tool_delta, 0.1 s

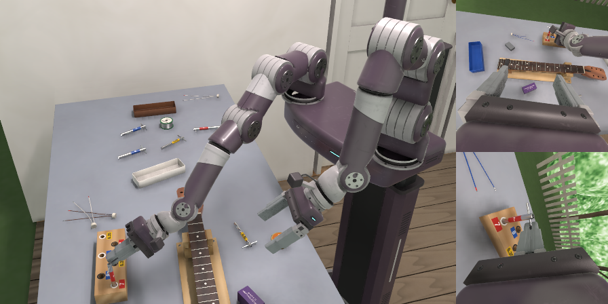R -307 926 882, -84 44 -33, -46 -89 1, 3. L 83 756 801, -76 64 -8, -10 0 99, 94. Camera 1039, -1 56 83, 100 1 0

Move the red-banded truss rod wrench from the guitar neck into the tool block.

R500498501500500500517 L500500501
